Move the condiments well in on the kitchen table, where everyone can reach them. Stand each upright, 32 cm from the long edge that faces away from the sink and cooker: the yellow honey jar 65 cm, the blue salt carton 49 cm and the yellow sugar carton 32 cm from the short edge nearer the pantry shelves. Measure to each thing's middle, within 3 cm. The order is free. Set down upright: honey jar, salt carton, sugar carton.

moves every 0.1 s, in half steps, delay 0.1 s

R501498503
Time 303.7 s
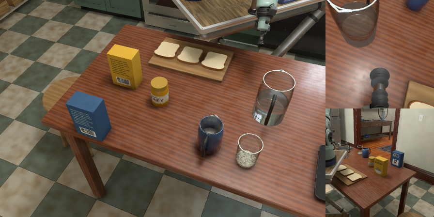C549 R586678483485573433404473493040e560554528

R488498493502498494500
R469500479508498484500
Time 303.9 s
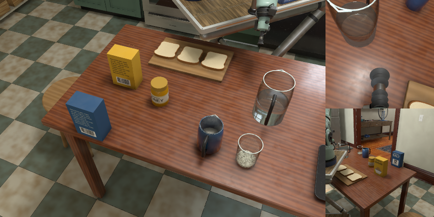C549 R586678483485573433404473492040e560554528

R454500469511498477500
R445502466514500471500
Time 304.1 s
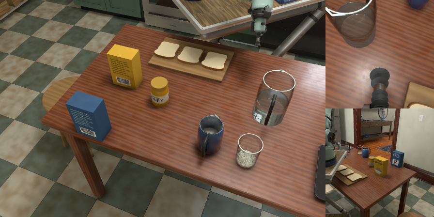C549 R582678480491576436402481491040e554553526

R432504465514506469500
R423506466512514470500
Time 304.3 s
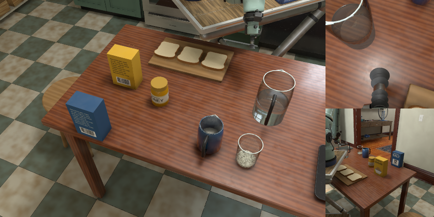C549 R575679475499580440401492491040e543553524

R417508465508522475500
R416508467504530484500
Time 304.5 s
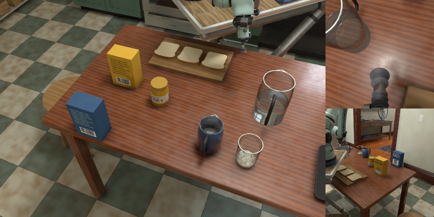C549 R566679471504582443400503498040e530554521

R418510472503534488500e432516493
R423510476500534489500e434518493
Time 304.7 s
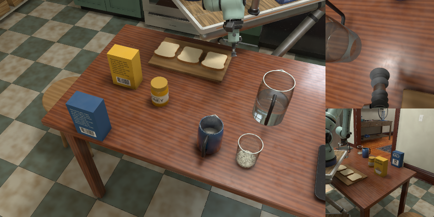C549 R557681468502583444401509510040e521555520

R426510480498534489500e444516495
R430510481498536489500
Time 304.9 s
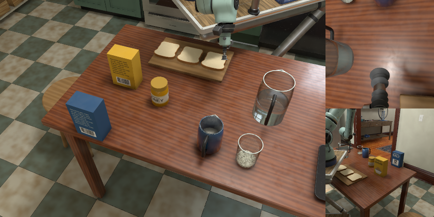C549 R548682465498583444404513523040e514557519

R429510483498536489500
R430510486498534489500
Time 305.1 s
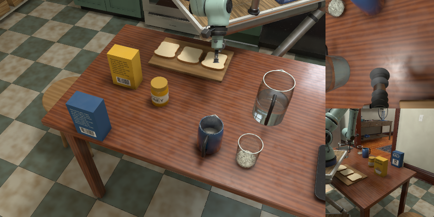C549 R540683463494583444408518536040e508559519

R430512488496534488500
R429514489496536488500
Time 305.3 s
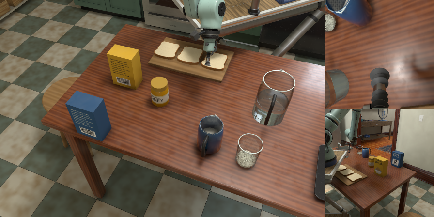C549 R532685461491583444415522547040e503561519

R426514492496536488500
R421516493496534488500
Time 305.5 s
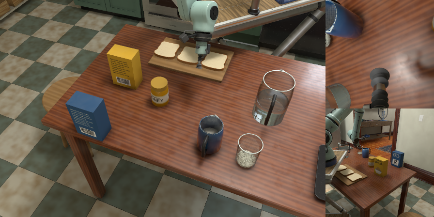C549 R524687460487582445423527558040e497563519

R413520496497534490500e450522508
R408522500497534492500e453522510
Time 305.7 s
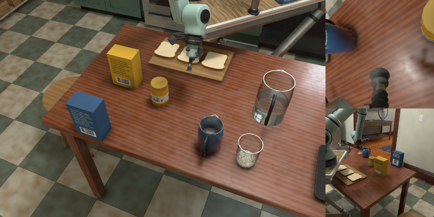C549 R515689459484582446433531567040e490566520

R405526506503530493500
R407530513512524492500
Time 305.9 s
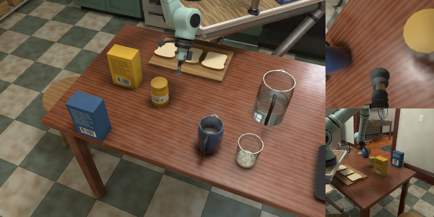C549 R504692459479583448443534575040e485568521

R420530518518518492500
R442524522523510492500
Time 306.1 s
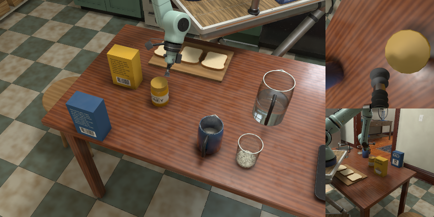C549 R494695461478586454451531582040e481570523

R467514517517504494500
R488504508
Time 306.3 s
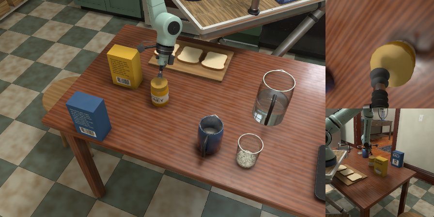C549 R488698463480590462454525585040e480570523

hold
hold
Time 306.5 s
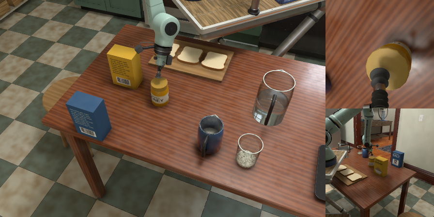C549 R487698463480591464455524586040e480570523

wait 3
R504496501
hold
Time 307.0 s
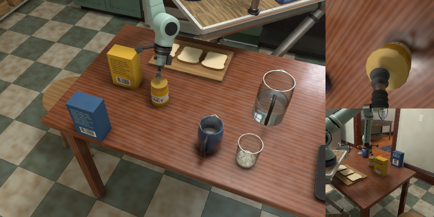C549 R487698463480591464455524586040e481570523

R504496501
hold
hold
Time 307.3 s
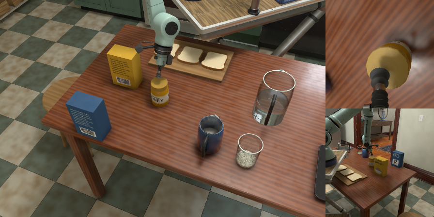C549 R488698463480591464455524586040e481569523

R502500501502500501460
R501502503508500497500
R501506503514500492500
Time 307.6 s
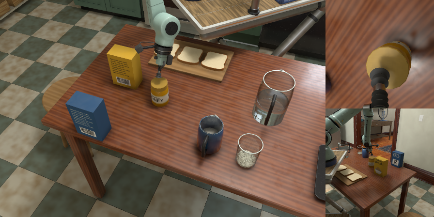C549 R488698463480591464455524586040e482569523

R503508503516500491500
R504508501516500491500
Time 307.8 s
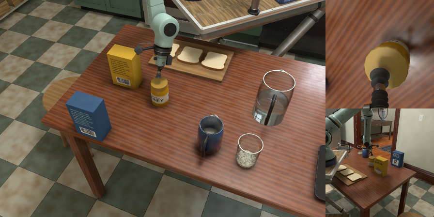C549 R487699463483593469455521587000e485568521

R502506501516500491500
R504506501516500491500
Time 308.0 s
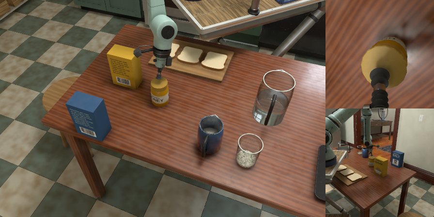C549 R488700463486596475456517588000e490568519

R504508501516500491500
R501508503516500493500
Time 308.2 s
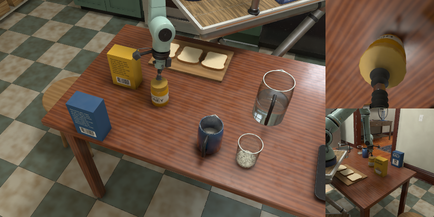C549 R488701463490598481456513589000e498567515

R502506501516500493500
R504506501516500491500
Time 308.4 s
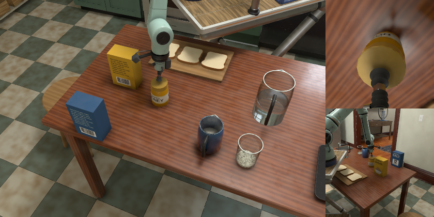C549 R488703463493599487457509590000e508569510

R503508503516500491500
R501508503516500493500
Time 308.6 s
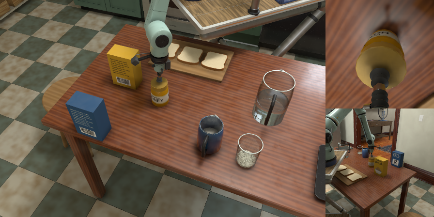C549 R488703463496600493457505590000e517571507

R501508503
R501508503
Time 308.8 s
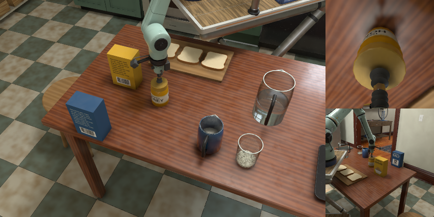C549 R488704463499600499457500590000e521574504

R499506502
R499498502
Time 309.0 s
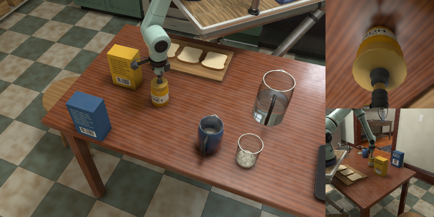C549 R489705464499600500457500590000e521575503

hold
hold
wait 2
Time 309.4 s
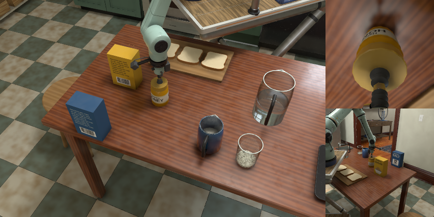C549 R488705464499600500457500590000e521575503

hold
R502482501
R507466498500500500500
R528460494
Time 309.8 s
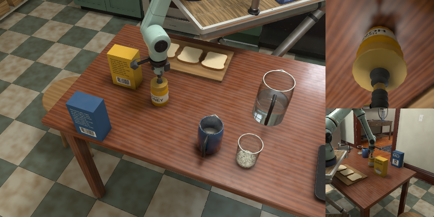C549 R488704464499600500457500590000e522574504

R553460491
R575468484
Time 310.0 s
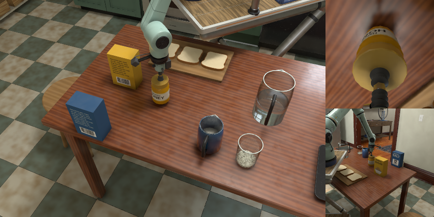C549 R491700463500600500457500590000e525572505

R591482482
R598492480
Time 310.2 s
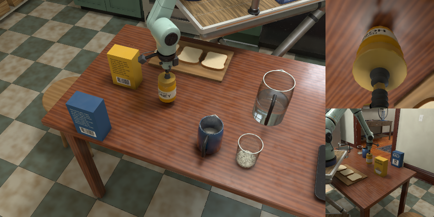C549 R499697461499600500457500590000e532570506

R600496479
R600496479
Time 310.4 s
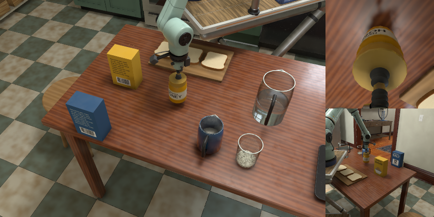C549 R510696459499600500457500590000e539570507

R600496481
R598498480
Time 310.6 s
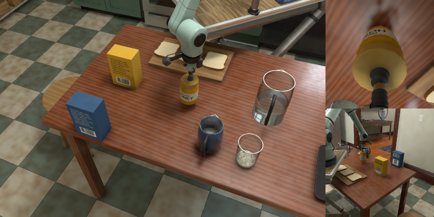C549 R521696457499600500457500590000e547570508

R593504481
R577516483
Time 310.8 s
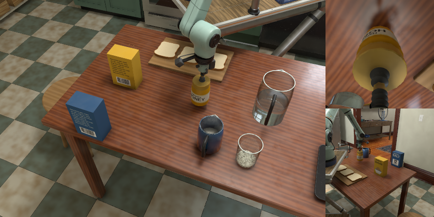C549 R532697454499600500457500590000e554572508

R561524487
R534530494
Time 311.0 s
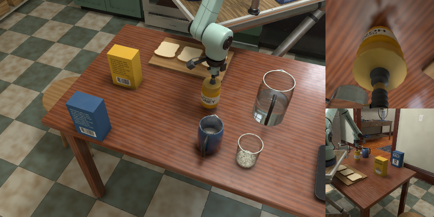C549 R541699452499600500457500590000e560574508

R513528499
R502520501
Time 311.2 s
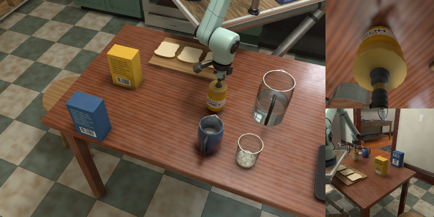C549 R545702451499600500457500590000e562577507

R500508500
R499500502
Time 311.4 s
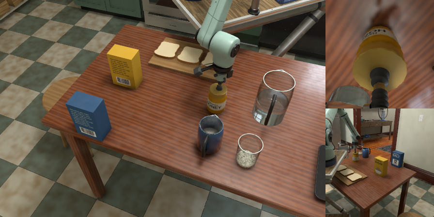C549 R545705451499600500457500590000e562579506

hold
hold
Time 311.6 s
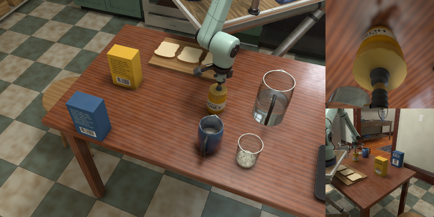C549 R545705451500600500457500590000e562579506

R499504502500500500530
hold
hold
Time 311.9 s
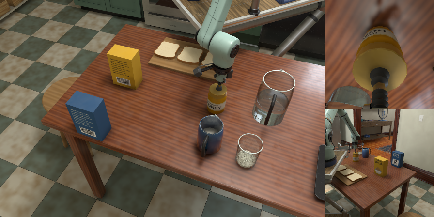C549 R545705451500600500457500590000e562579506

hold
hold
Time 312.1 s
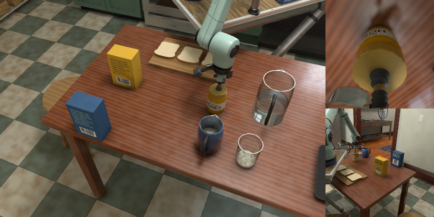C549 R545706451500600500457500590040e562579506

hold
R494488504496500500500
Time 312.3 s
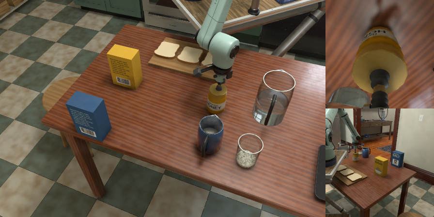C549 R545706451500600500457500590040e562580506

R479470509484502502500
R466460515476502501500
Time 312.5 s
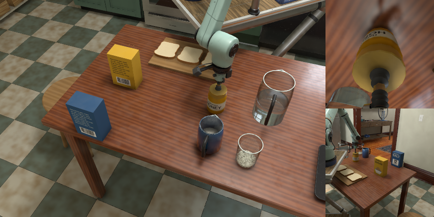C549 R544704452499600497457502590040e561578506

R462462515476502501500
R463468513478504502500
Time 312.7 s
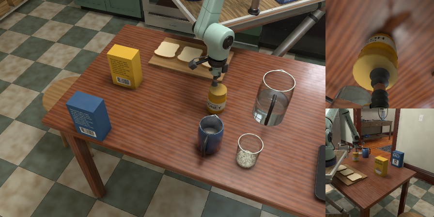C549 R540700453499599487458511590040e554571508

R469476514481504503500
R471480512486502503500
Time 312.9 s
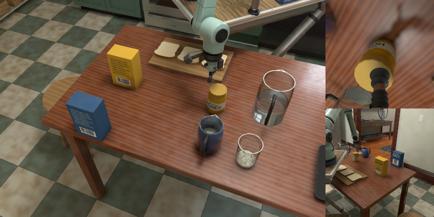C549 R536697454498598480459518590040e541566510

R472482511484502502500e374492515
R465478512480506503500e372500521
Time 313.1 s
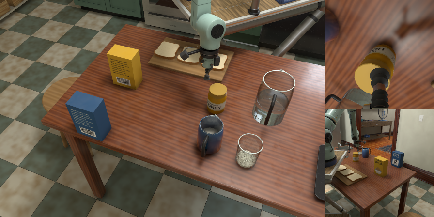C549 R533695455496597475460522589040e526563512

R455474517477508504500e372502530
R443472520473510504500e383504536
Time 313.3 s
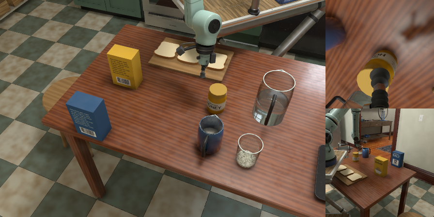C549 R528693457494594467462528588040e512563514

R433472523469512507500e396506541
R423470526473516509500
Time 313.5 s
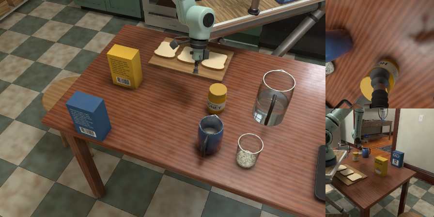C549 R521690459490590457464537586040e500563518

R412468532482520508500
R406470536489522506500
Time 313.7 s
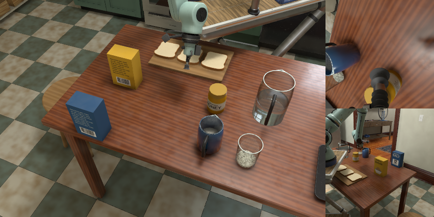C549 R512686462484585450469544584040e490563523

R404472537494522504500
R401476539499522502500
